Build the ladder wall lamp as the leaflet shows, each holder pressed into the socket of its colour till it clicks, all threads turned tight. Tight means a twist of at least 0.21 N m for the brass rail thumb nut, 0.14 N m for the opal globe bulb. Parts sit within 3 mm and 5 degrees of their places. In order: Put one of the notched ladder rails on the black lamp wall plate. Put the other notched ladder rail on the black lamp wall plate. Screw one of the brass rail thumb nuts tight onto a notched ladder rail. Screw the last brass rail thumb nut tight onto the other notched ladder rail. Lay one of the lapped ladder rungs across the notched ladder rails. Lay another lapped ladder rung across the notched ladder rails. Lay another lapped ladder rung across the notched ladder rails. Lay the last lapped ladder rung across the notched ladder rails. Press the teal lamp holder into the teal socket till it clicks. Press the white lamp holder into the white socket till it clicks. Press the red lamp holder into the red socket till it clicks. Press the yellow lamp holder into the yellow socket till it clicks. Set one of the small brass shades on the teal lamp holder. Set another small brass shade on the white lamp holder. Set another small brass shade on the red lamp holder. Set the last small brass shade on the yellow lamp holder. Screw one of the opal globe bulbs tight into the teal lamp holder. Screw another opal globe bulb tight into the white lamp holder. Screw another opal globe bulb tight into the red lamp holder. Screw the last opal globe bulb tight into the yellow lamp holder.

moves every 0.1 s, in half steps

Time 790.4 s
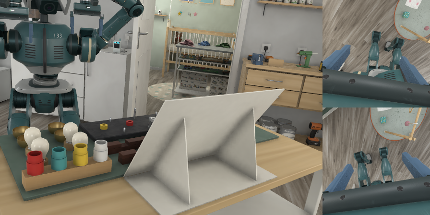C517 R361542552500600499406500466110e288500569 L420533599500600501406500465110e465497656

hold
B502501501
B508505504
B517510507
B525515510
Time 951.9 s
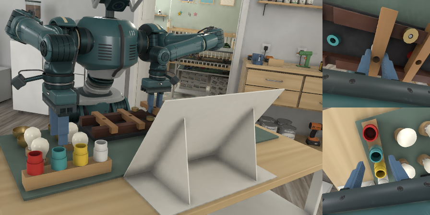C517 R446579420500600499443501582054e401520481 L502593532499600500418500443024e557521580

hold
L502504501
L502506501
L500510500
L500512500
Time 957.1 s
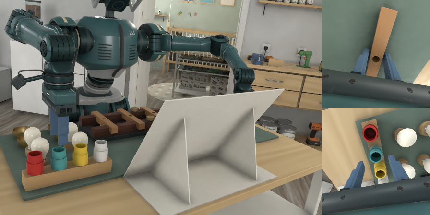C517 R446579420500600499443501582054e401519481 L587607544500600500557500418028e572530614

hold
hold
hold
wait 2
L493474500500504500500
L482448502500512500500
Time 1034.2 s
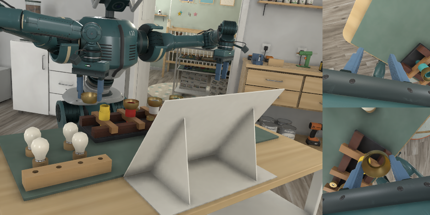C517 R450575498500600500401500516056e373515488 L572565583500600500443500418056e565529655

R584488530e590460483
R553508518
R523526509
R504522501
R500508500
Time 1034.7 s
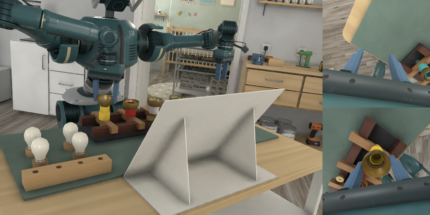C517 R460578501501600500401501516056e387511485 L572565583500600500443500418056e565529655

hold
hold
R498502499
R498506499
R498510499
R500514500
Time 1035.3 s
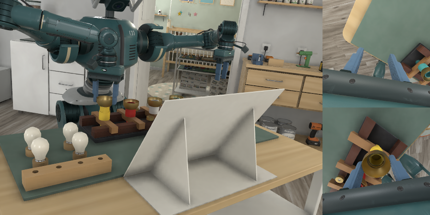C517 R460579501501600500401501516056e387511484 L572565583500600500443500418056e565529655

R500516500
R500516500
R500518500
R500516500
R500510500
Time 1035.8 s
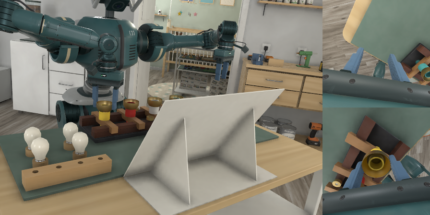C517 R460583501501600500401501516056e388513484 L572565583500600500443500418056e565529655

hold
hold
R500502500500500500514
hold
hold
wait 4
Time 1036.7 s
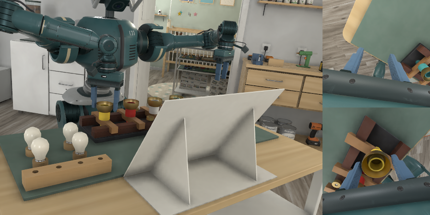C517 R460584501501600500401501516070e388514484 L572565583500600500443500418056e565529655

hold
R500488500
R500470500
R500460500
R500462500
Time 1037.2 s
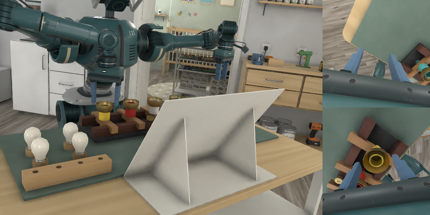C517 R460579501501600500401501516070e387512484 L572565583500600500443500418056e565529655

R500472500
hold
R500498500
R500500500
hold
B497498504
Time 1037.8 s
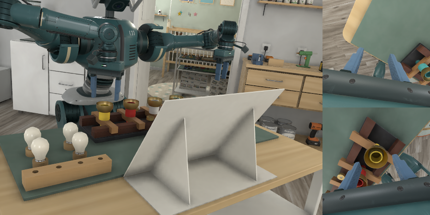C517 R460575501501600500401501516070e386511485 L572565583500600500443500418056e565529655

B488494516
B477488534
B467482549
B460478560
B457476565
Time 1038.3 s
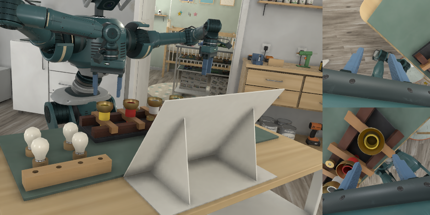C517 R459575513501600500400501499070e389511485 L557565612500600500457500410056e542529678

B458476563
B462478558
B469483546
B480489531
B492495514
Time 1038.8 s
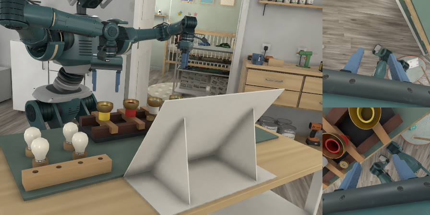C517 R456575525501600500402501482070e392511485 L535565639500600500473500404056e506529705

hold
hold
hold
hold
hold
R495488479500492500491 L492506479493488505500
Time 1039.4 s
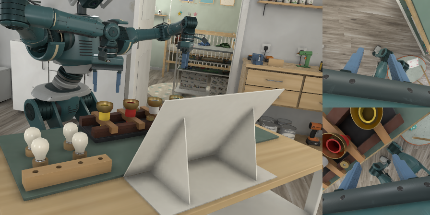C517 R457575525501600500402501482070e393511485 L536565639500600500473500404056e505529705

R486478456500482500500 L482514454484476509500
R478482430500474500500 L473518434478464513500
R474494411500466500500 L466518424473454521500
R473504402500462500500 L459516414474448528500
R471508400498462501500e444524498 L453512409474442536500
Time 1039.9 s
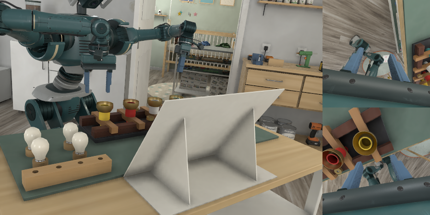C517 R451572505501600500410501457061e378517482 L528570621488597478511480403056e508529702

R473508402498462501500e454518501 L450508408476438542500
R473508402498462501500e461522500 L449502411476436549500
R471514403498462501500e468524500 L450496415480436555500
R473516402498462501500e471522501 L451492417484434560500
R474522408500464500500e481516501 L454490420490434566500
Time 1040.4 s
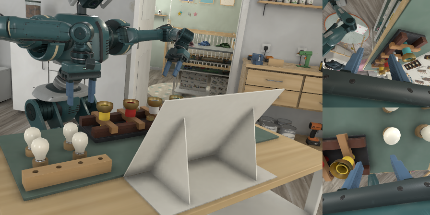C517 R443575478500600500430500429061e368523483 L514570597469580448572485432056e511529698

R478532420500468500500e486516500 L459486424492434569500
R486538449497480500500e494514499 L465482429496436574500
R495538479497492500500e497508500 L468482434498438577500
R499522496 L479482439502438582500e510498483
L485484444504440583500
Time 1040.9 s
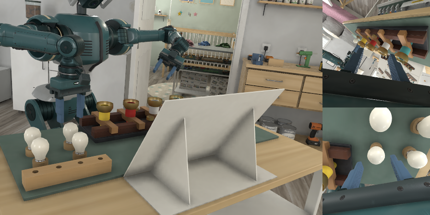C517 R440583466500600499442500418061e366525483 L505566579460553425588544485056e514530694

L492484447507440586500
R501502502 L497490451508444587500
L505494455507444590500
L510500461510444594500
L516506467510448594500
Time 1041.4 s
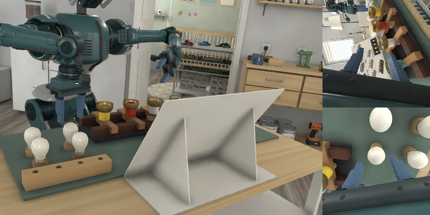C517 R440584466500600499442499419061e366525483 L505564566472530409522594525056e517531689

L521512471510446594500
L526520477510446594500
L527528483510448594500
L528538490508448592500
L527544496509448589500
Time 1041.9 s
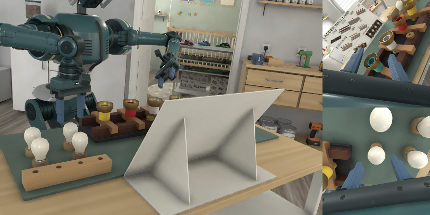C517 R440584467500600499442499419061e366525483 L511570560497525403430569520056e519538686

L524544500506450579500
L522544504504454568500
L519544509504458561500
L514540512504464554500
L510532510503472542500
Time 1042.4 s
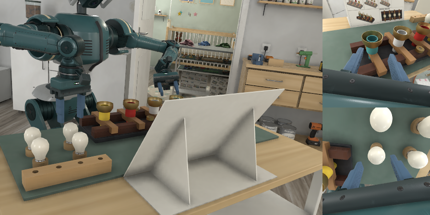C517 R440584467500600499442499419061e366525483 L517582562518535408402511485056e518549685

L506522508501480526500
L502512503501488512500
hold
L502500499500500500500
hold
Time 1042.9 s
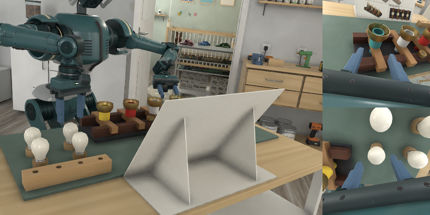C517 R440584467500600499442499419061e366525483 L517585562523539411403499475056e518551685

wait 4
R502500499 L502500499
hold
hold
hold
R500516500
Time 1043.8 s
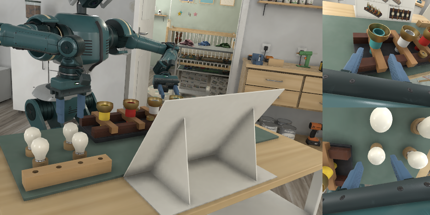C517 R440584466500600499442499419061e366525483 L518585562523538411403499475056e518551684

R499532498
R499542498
R499544498500498500500
R500538500
R500528500
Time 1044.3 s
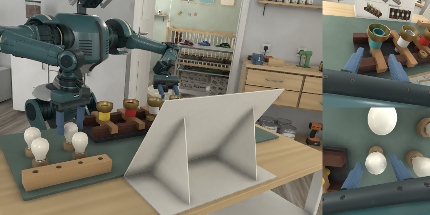C517 R440594466500600499443499418061e367528482 L518585562523539411403499475056e518551684

R500514500
hold
hold
R500500500500500500460
R500500500500500500460
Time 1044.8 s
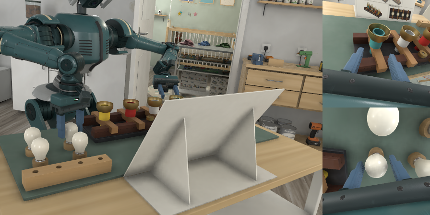C517 R440596466500600499443499418052e367528482 L518585562523538411403499475056e518551684

R500500500500500500460
R500500500500500500460
R500500500500500500490
R500500500500500500490
R500500500500500500490
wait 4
R500474500 L504504485
R501444502 L509510471
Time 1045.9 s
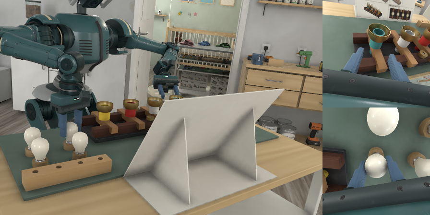C517 R440594466500600499443499418043e367528482 L518586561523539411403499475056e518551683

R507416507 L511512463
R515402514500498500500 L510512466
R527400525500494500500 L510510469
R539410538501490502500e536458502 L509510471
R554428552501488502500 L506510474e509502471
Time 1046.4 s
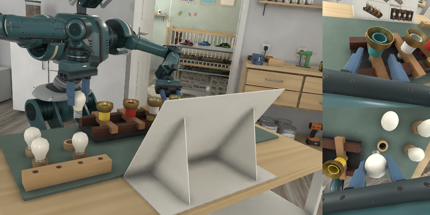C517 R446569472500600499446500416043e371520482 L521589552523538411403499475056e521555674

R567446563500486500500 L505510479
R574470570500484500500 L505508479
R579486574500484500500 L505510479
R580496576500482500500 L507510478
R579498574502482499500e579480515 L506508481
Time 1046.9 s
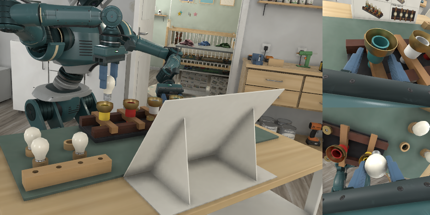C517 R466561491499600499459499409043e391513484 L522591546523539411403499475056e522556668

R580496576502482499500e582476523 L502504489
R579496574499484498500 L500502497
R579498574499484498500
R580498576502482499500
R577496575502482499500
